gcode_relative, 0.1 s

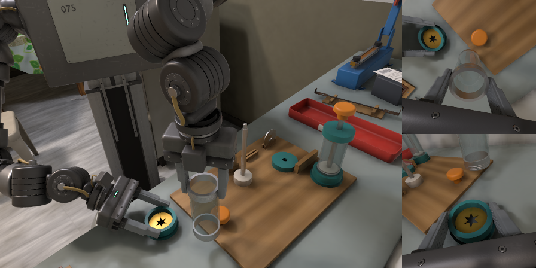R 562 25 28, 46 80 -39, 87 -50 0, 67. L 646 105 172, 1 1 -100, 57 82 1, 57. Camera 988 -2 544, -78 25 -58, 34 94 -5

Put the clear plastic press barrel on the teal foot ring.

T1 G91 G1 X0.0 Y0.0 Z0.0 A0.0 B0.0 C0.0 S60.0
T2 G91 G1 X-16.3 Y-15.6 Z0.0 A-0.2 B0.2 C4.7 S51.6
